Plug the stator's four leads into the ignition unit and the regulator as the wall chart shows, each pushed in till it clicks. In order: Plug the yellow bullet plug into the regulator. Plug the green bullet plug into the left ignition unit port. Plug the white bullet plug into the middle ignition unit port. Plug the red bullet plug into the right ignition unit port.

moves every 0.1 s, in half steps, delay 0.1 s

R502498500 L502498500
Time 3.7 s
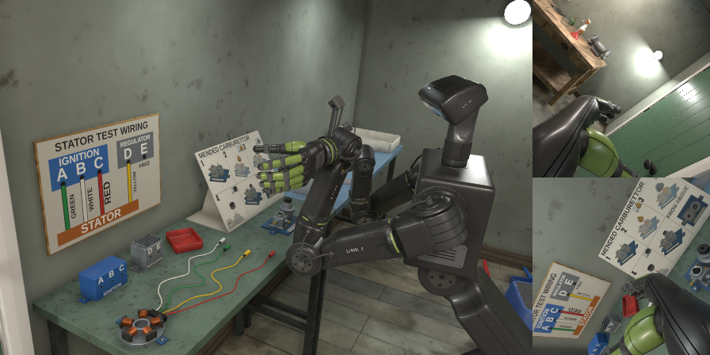C521 R523608571410507457462536585096t515488623i521606624m504606625r487607622l472604602e595660606 L499570457401507490490495599096t515512623i521394624m504394625r487393622l472396602e532640491

Lm500502500
Li498500500m500519499r500511501l500502501
Li496500500m500544485r500542494l502524507
Li495500500m502555462r502563467l506554496
Lm502541456r503551448l507561468
Li498500500m502517469r502523457l505538455
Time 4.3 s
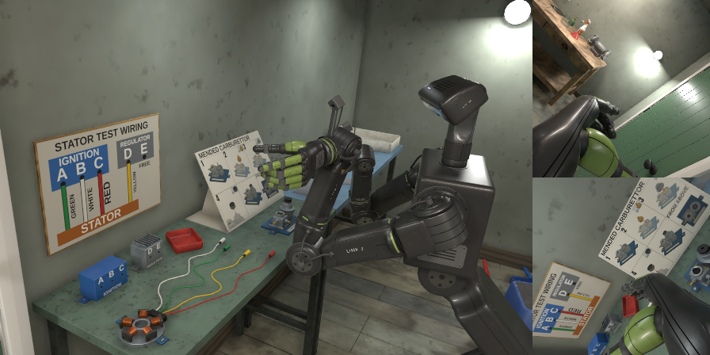C521 R523609571410507457462536585096t515488623i521606624m504606625r487607622l472604602e595660606 L499570457401507490490495599076t515512623i517395624m505448599r488450602l476438605e532640491

Ll501511465
Lm500501494l500500486
R502498498 Lm500500496r500500498l501500497
R502494498 L502494498r500500498l501500498
R502482498e500484500 L502482498r500500498e500484500
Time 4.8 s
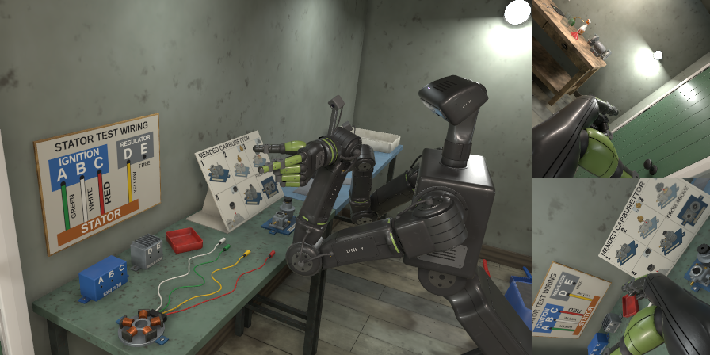C521 R523608571410507457462536585096t515488623i521606624m504606625r487607622l472604602e595660606 L499570457401507490490495599072t515512623i515395624m506456575r490460570l479462563e532640491

R502466500e504468501 L502466498r500500498l500500498e502470498
R502454500e502456500 L504454501r500500498e500456500
R502446500e492452499 L504446501l500500499e496448501
R502446500e492452499 L502446500l500499499e495448503
R502452500e498456500 L502452498r500499499e500456502
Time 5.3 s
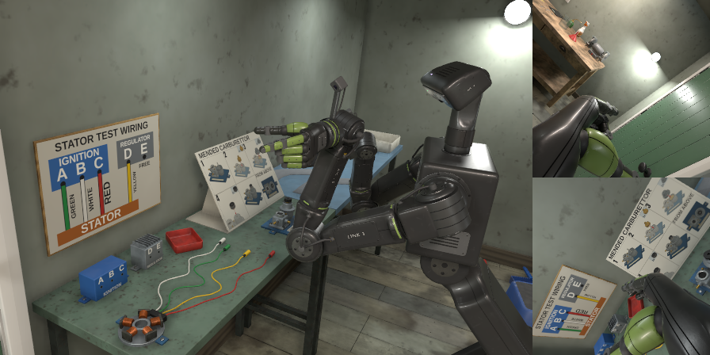C521 R523597571410506457462536585096t515488623i521606624m504606625r487607622l472604602e594651606 L499559457401507490490495599072t515512623i515395624m506456575r490461567l479462560e531630491

R502456500e500458500 L502456498e500460500
R504458499e500460500 L504458499e500460500
R504460499e502462500 L504460501e500462500
R502460498e502462500 L502460500e502464498
R502464500e508464501 L502464500e504468499
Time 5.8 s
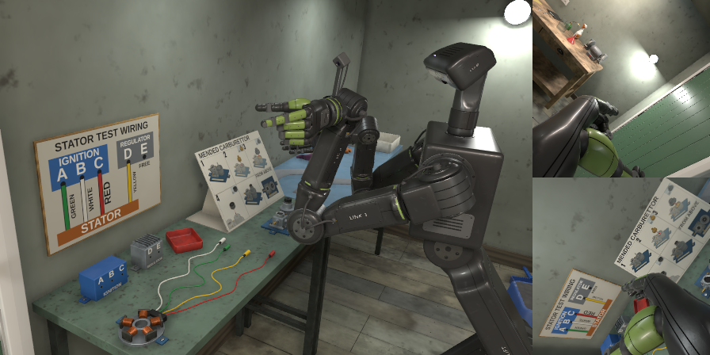C521 R523586571410507457462536585096t515488623i521606624m504606625r487607622l472604602e593639605 L499548457401507490490495599072t515512623i515395624m506456575r490460566l479461560e531618492

R502474500e514472504 L502474498e507478497
hold
hold
hold
hold
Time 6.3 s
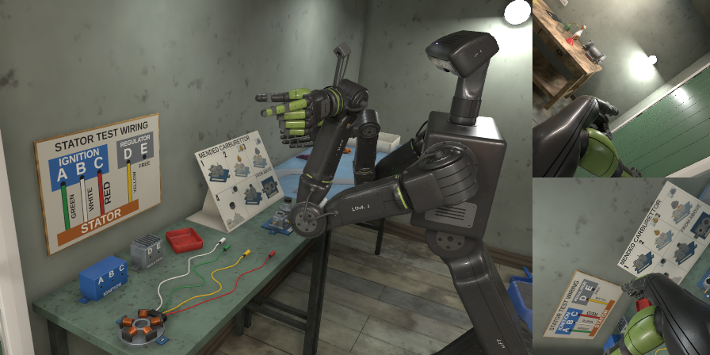C521 R523582571410507457462536585096t515488623i521606624m504606625r487607622l472604602e595634606 L499544457401507490490495599072t515512623i515395624m506456575r490460566l479461560e532614491

hold
B501500499
B508503495
B520506487
B532510479
B541512473
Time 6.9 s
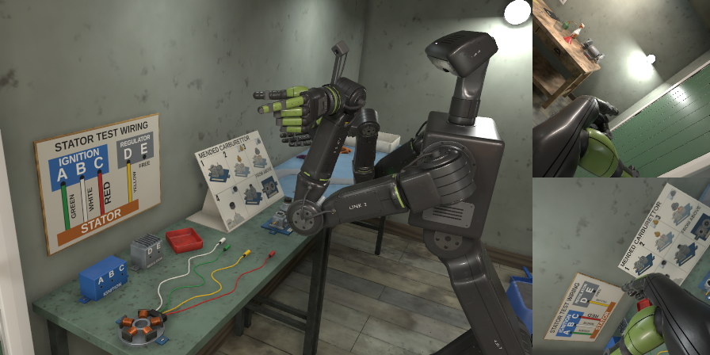C521 R522581573409506459463536586096t515488623i521606624m504606625r487607622l472604602e593633607 L496543460400506492492495600072t515512623i515394624m506456575r490460566l479461560e527614493

B545513470
B546513470
B542512473
B533510478
B521507486
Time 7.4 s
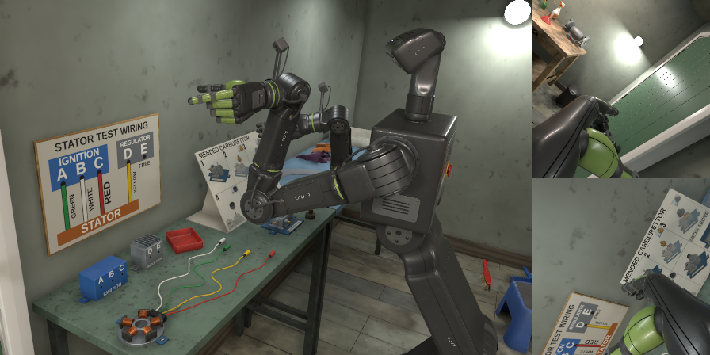C521 R501582587405507469473536589096t515488623i521606624m504606625r487607622l472604602e578633613 L463544478400507503503495600072t515512623i515394624m506456575r490460566l479461560e501613507

hold
hold
hold
hold
hold
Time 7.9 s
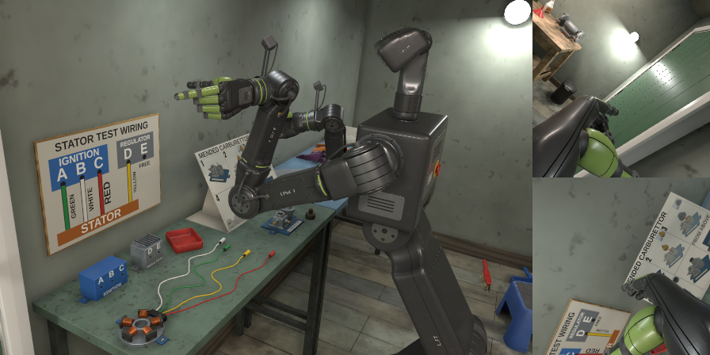C521 R500581590404506471475536590096t515488623i521606624m504606625r487607622l472604602e575633614 L460543481400506505505495600072t515512623i515394624m506456575r490460566l479461560e495613510

hold
hold
hold
hold
L506496499
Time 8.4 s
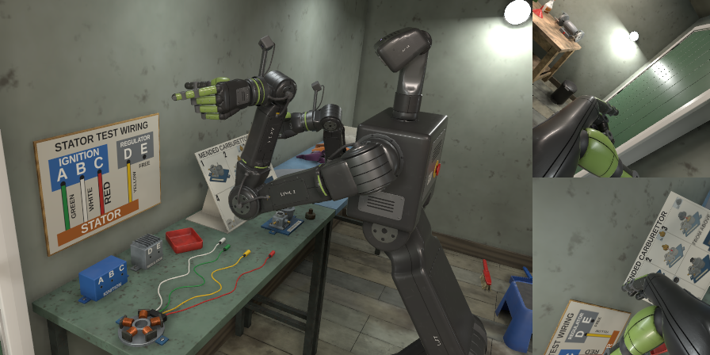C521 R498582590404507471475536590096t515488623i521606624m504606625r487607622l472604602e575633614 L458544482400507505505495600072t515512623i515394624m506456575r490460566l479461560e496613510

L502498502t500495501i500505501
L495500509494504499500t500488501i500511501
L489500517488506498500t500487501i500514501
L488502526484510500500t500489498i500514494
L487508534480514499500t500490492i500513486
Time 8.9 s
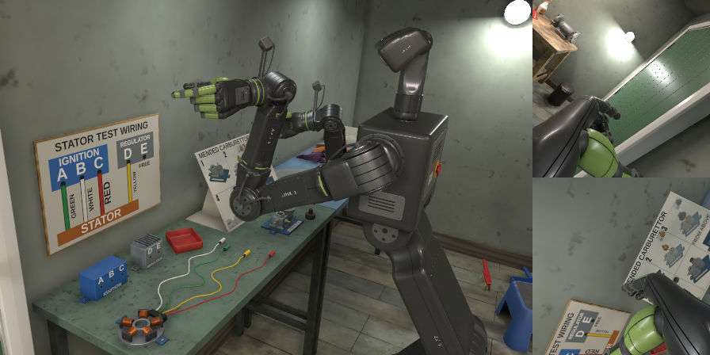C521 R499582590404507471475536590096t515488623i521606624m504606625r487607622l472604602e575633614 L457544484401508507507499600055t515502624i516406625m506456575r490460566l479461560e496615510

L485514542474518496500t500487484i500512483
L485520548472520496500t501489485i501510489
L486528552472522496500t501488490i501510496e517538478
L488534553475522494500t501489496i501510499e508536461
L490538553475524492500t501491499i501505500e504532450
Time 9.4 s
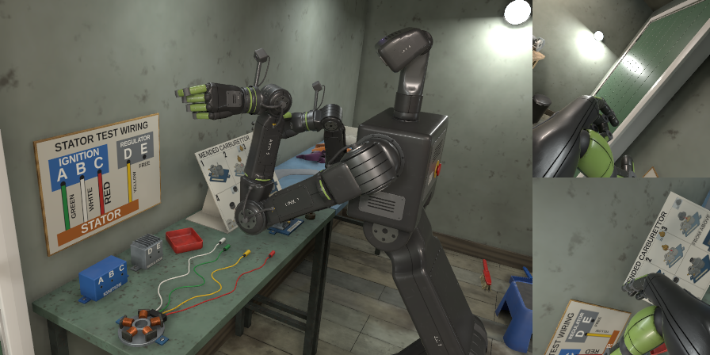C521 R499582590404507471475536590096t515488623i521606624m504606625r487607622l472604602e575633614 L452549497403514522525522594027t516483608i516426608m506456575r490460566l479461560e500623506

L492542553475524492500t500498500i500504500e509532455
L494546552475524492500t500501500i500502500e508528449
L496550552475526492500t500501500e508528447
L498554550477526490500t500497500e516528460
L500556551477526490500t500499499i500502499e523530471
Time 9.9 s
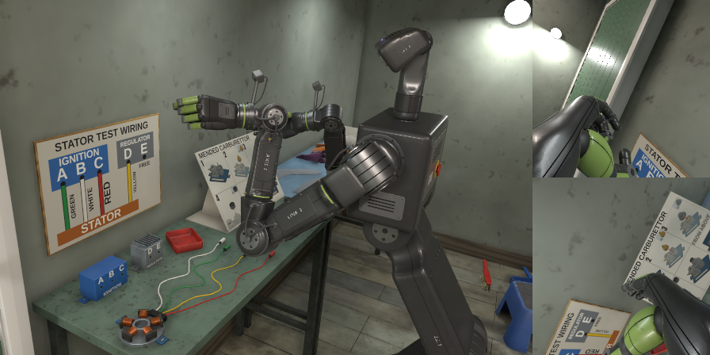C521 R499582590404507471475536590096t515488623i521606624m504606625r487607622l472604602e575633614 L450562512412528538547541579017t517477607i517433608m506456575r490460566l479461560e502632492

L504558551477526490500t500494498i501507498m500500497r500500498l500500498e526528474
L506562552477526488500t500498499i500502499m500500499r500500499l501500500e527526472
L507564550477526488500t501494498i501504498m500500498r500500498l500500498e525524469
L509566546479526489500t500501501i499496501m500500502r500500501l500500501e531528480
L511570544479528489500e535530483
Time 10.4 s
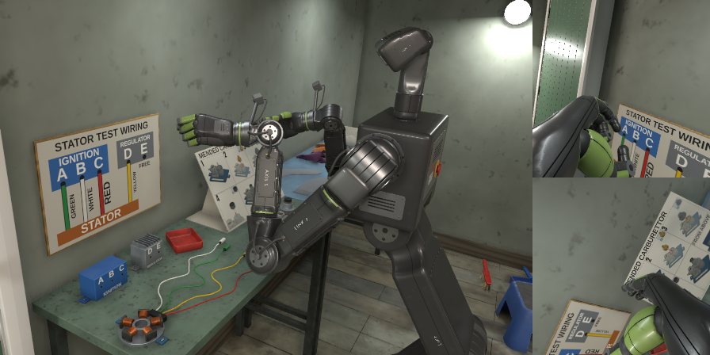C521 R499582590404507471475536590096t515488623i521606624m504606625r487607622l472604602e575633614 L452580527426546550568549554010t517471605i518437606m506456573r490460565l479461559e509639484

L513572545479528489500e530524476
L516574543480526487500e523516469
L516574541480526487500
L518576539482528487500
L523580538482528485500
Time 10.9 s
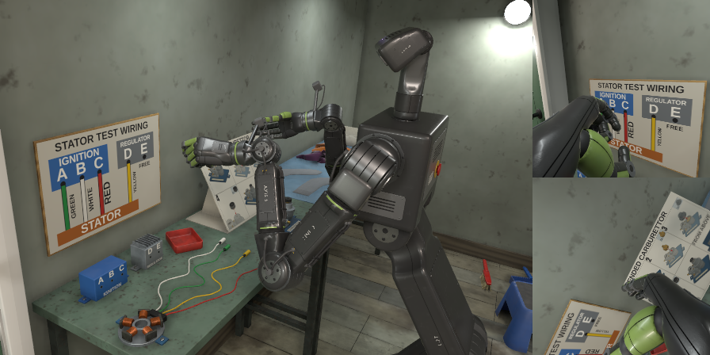C521 R499582590404507471475536590096t515488623i521606624m504606625r487607622l472604602e575633614 L456602540446564555584548525013t517473606i517433608m506456574r490460566l478461560e516645477

L525580536482526485500
L527582534482526485500e513506470
L532582531482528485500
L534584527484528483500
L537584524485526481500
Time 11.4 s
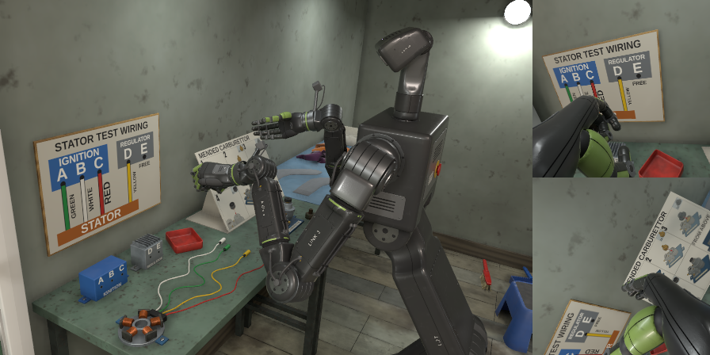C521 R499582590404507471475536590096t515488623i521606624m504606625r487607622l472604602e575633614 L464625549471579554592538495013t517473606i517433608m506456574r490460566l478461560e521648469

L539584520485524481500
L542584516485526481500
L545584513487524482500
L549582509489522480500e510500477
L550576506491520480500
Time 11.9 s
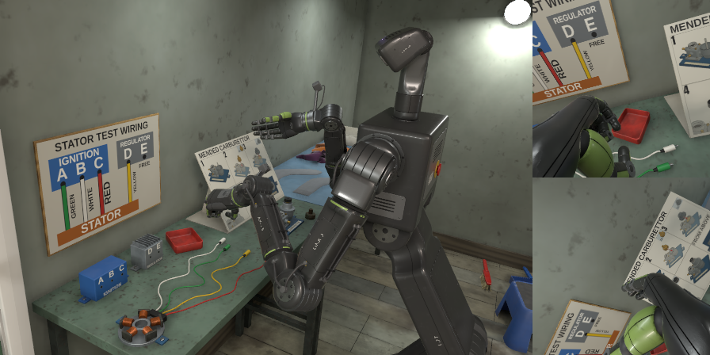C521 R499582590404507471475536590096t515488623i521606624m504606625r487607622l472604602e575633614 L476650555498589545593519468013t517473606i517433608m506456574r490460566l478461560e525649463

L547566499493516483500
L541552496494512487500
L533540495496508489500
L525526496497506491500
L515514496
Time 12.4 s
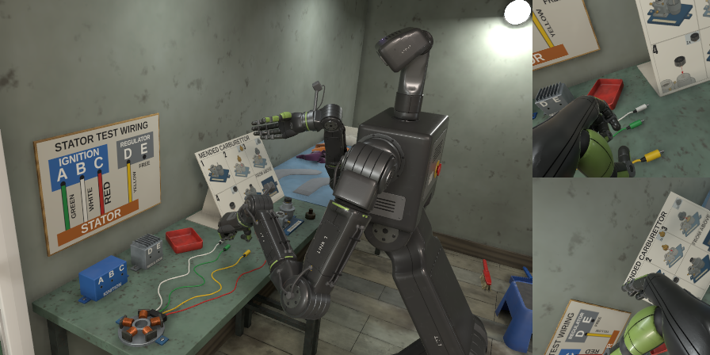C521 R499582590404507471475536590096t515488623i521606624m504606625r487607622l472604602e575633614 L488667554517591538589502454013t517473606i517433608m506456574r490460566l478461560e529650458

hold
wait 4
L502496500
hold
hold
L502496498
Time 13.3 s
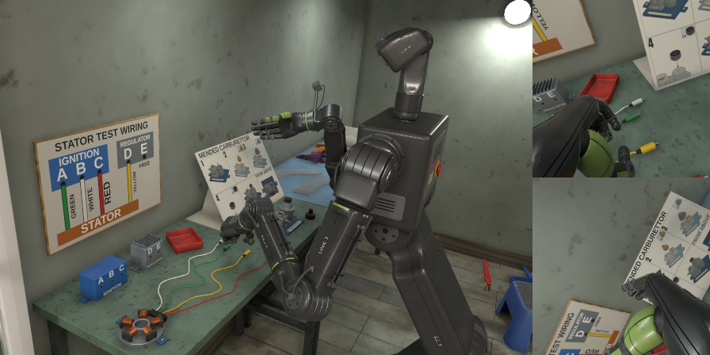C521 R499582590404507471475536590096t515488623i521606624m504606625r487607622l472604602e575633614 L490669554519591537588500453013t517473606i517433608m506456574r490460566l478461560e530650458

hold
L502500500
L507508509
L513516518
L518528525
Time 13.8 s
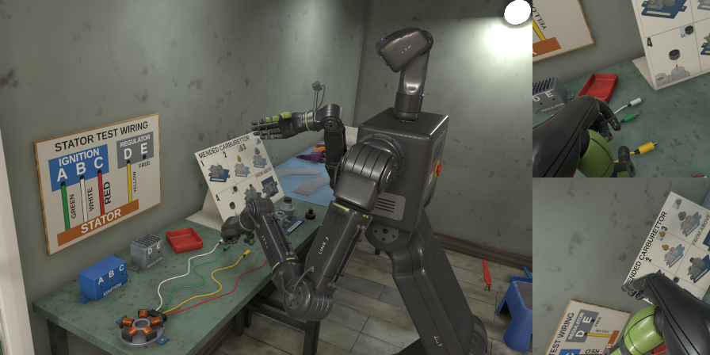C521 R499582590404507471475536590096t515488623i521606624m504606625r487607622l472604602e575633614 L491670555519591537588500453013t517473606i517433608m506456574r490460566l478461560e530650458

L518536527500498500500
L515546522
L512550516
L507546507
L502536500
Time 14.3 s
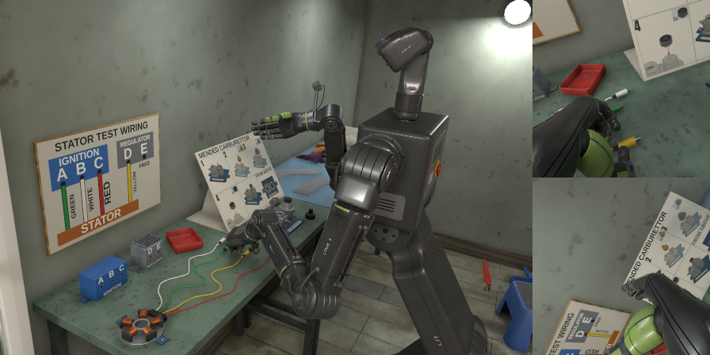C521 R499582590404507471475536590096t515488623i521606624m504606625r487607622l472604602e575633614 L494682561520591537589500454013t517473606i517433608m506456574r490460566l478461560e535653463

L502526498
L502518500
L502514498
Lt500500501
R500500502
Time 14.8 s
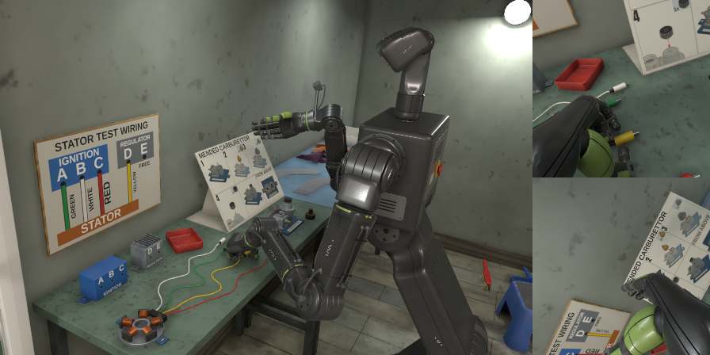C521 R499582590404507471475536590096t515488623i521606624m504606625r487607622l472604602e575633614 L494686561519590538589501454012t518472605i517433607m506456574r490460566l478461560e537653463

Lt499500502
Lt499496502i500504501
L502506498
L502502498t499496501i500505500
L502502500i500505500
Li501505500
Lt500498500i501505500
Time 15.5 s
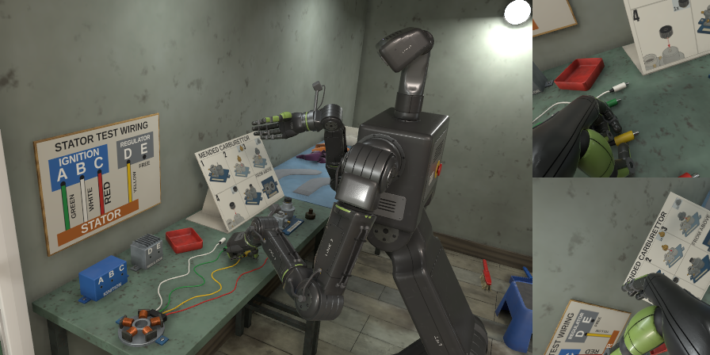C521 R499582590404507471475536590096t515488623i521606624m504606625r487607622l472604602e575633614 L495686561519591538589500454007t518469606i518438608m506456574r490460566l478461560e537653463

Lt500503500i501505500
Li500505500
Lt500499500i500501499
Lt500495499i500502498m500500498r500500498l501500499
L503500496t500492498i501504497m500500497r500500497l501500497
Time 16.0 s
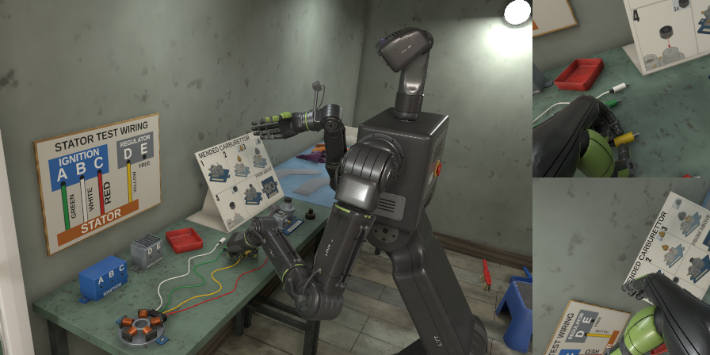C521 R499582590404507471475536590096t515488623i521606624m504606625r487607622l472604602e575633614 L494686561519591538589500454005t518470606i519444608m506456574r490460566l478461560e537653463

L500494498t500493498i501506497m500500497
L500486498m500500497r500500497l501500497
L500480498t500497499i501504498m500500497r500500497
L500478498t500498499i501503499m500500497l500500498
L501476496m500500497r500500497l500500498
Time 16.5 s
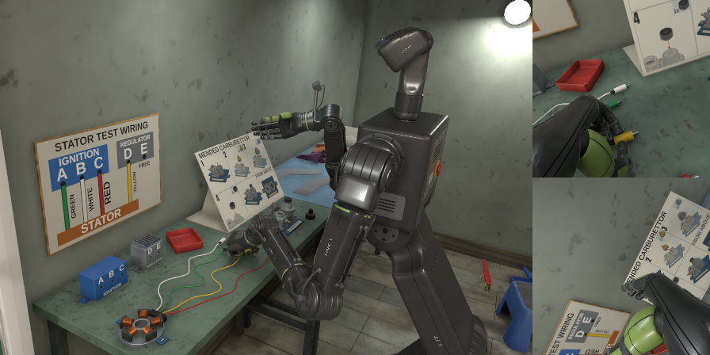C521 R499582590404507471475536590096t515488623i521606624m504606625r487607622l472604602e575633614 L494684561519591537589500454001t518466606i519444607m506456570r490460562l479461556e537653463

L501476494m500500497r500499498
L501484496i500504498m500500497r500499498l500499498
hold
hold
Lr500498499
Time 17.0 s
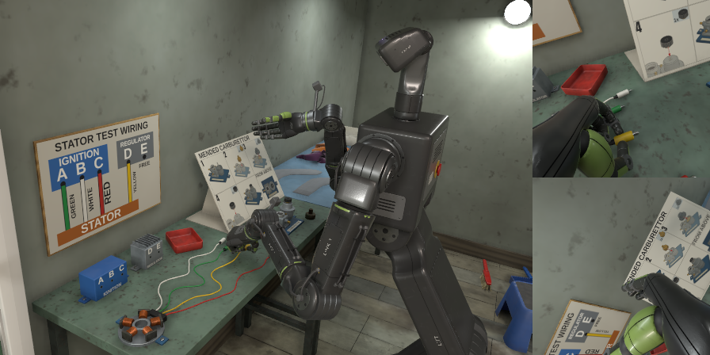C521 R499582590404507471475536590096t515488623i521606624m504606625r487607622l472604602e575633614 L494680560519591537589500454001t518466606i519443608m506456565r490459559l479460553e536653462

L496490499500498500500
L490480498500494500500
L486472496500488500500
L483470491500482500500
L478472483498474500500
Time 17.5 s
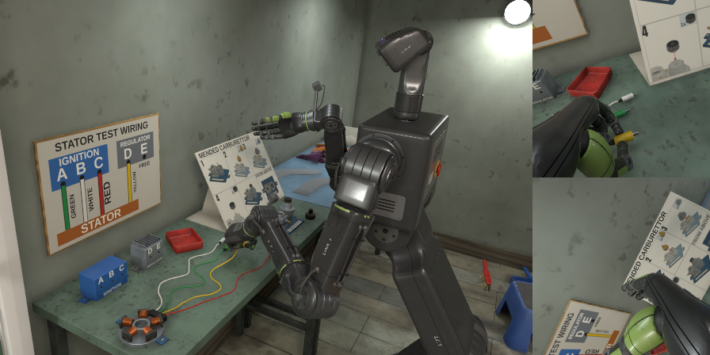C521 R499582590404507471475536590096t515488623i521606624m504606625r487607622l472604602e575633614 L492677560518591538591500458001t518466606i518443608m506456565r490458558l479459553e535653464

L474474474498468500500
L470476469498466500500e508504511
L469478467498466500500m500499500l500499500e506504511
L469482465500466500500e508504513
L471486465498466500500e508504513
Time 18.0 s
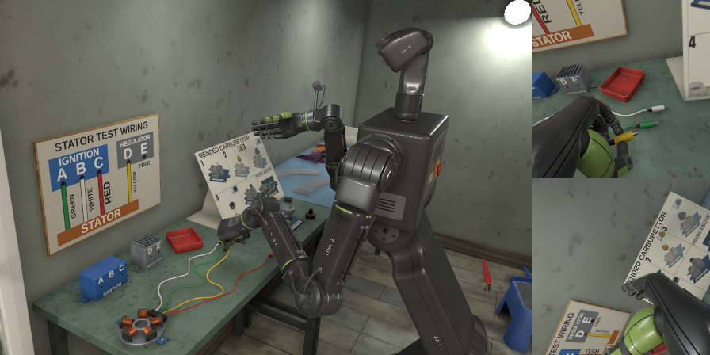C521 R499582590404507471475536590096t515488623i521606624m504606625r487607622l472604602e575633614 L483670553507591540599499486001t518466606i518443608m506456565r490458558l478459553e538654467

L469488465498464500500
L467488465498464500500e498500514
L467492463498466500500e483496504
L465492462498466502500e480496501
L465494464498464502500e486498512
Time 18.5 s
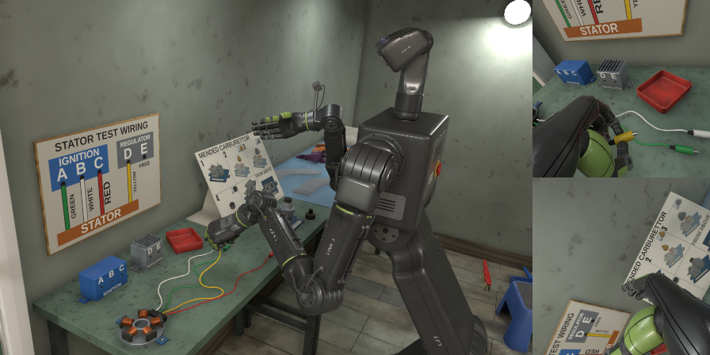C521 R499582590404507471475536590096t515488623i521606624m504606625r487607622l472604602e575633614 L474668543494592539598498520002t518466606i518443608m506455565r490458558l478459553e538654470

L467496467498464500500e485496516
L466498471498466500500e474492510
L462500470498466500500e472492510
L460502470498466500500e479494519
L461506474498466500500e478492523
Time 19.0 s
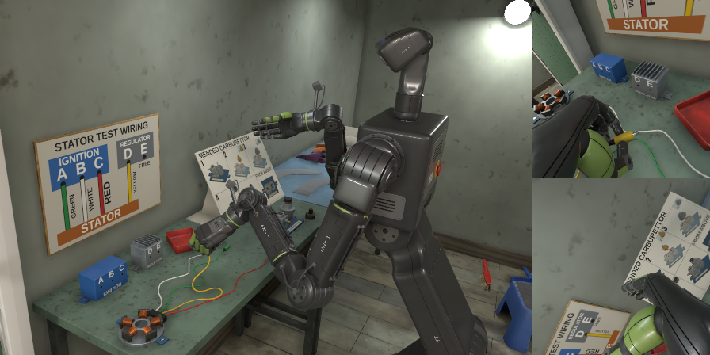C521 R499582590404507471475536590096t515488623i521606624m504606625r487607622l472604602e575633614 L463667534481592533586499551002t518466606i518443608m506455565r490458558l478459553e532653473

L459508478498464500500e467488519
L457510479498464500500e464486521
L456512483498466500500e471486532
L459514492498466500500e475486543
L462516498498470500500t500497498
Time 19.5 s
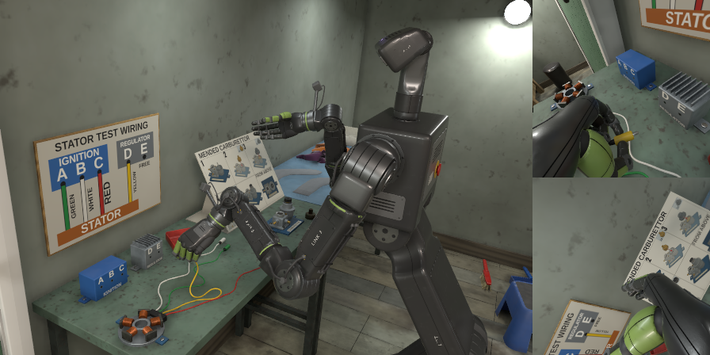C521 R499582590404507471475536590096t515488623i521606624m504606625r487607622l472604602e575633614 L450671528473593524565499576002t518466606i518443608m506455565r490458558l478459553e525650479

L465518503498476500500i501505498m500500499l500500499
L469518507500484502500i501504499
L472516508i501505498r499500499
L483510506t500496497m500500499
L493502503500500500500r500499498
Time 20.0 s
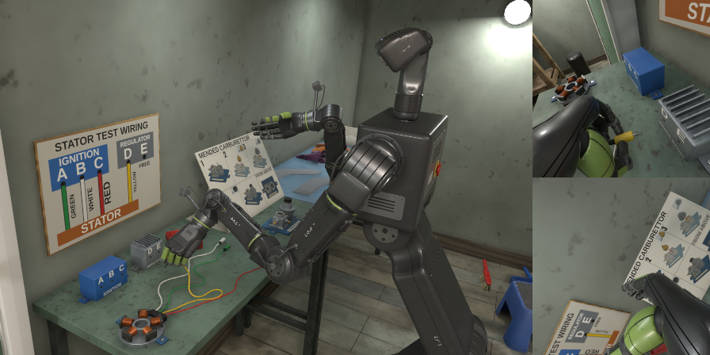C521 R499582590404507471475536590096t515488623i521606624m504606625r487607622l472604602e575633614 L440676529468593517549500587002t518466606i519443608m506455564r490458558l478459552e520646489

Lt500498498i501504498r500500499
Lm500500501r500500501
Ll501500501
Li500504498
L500498500
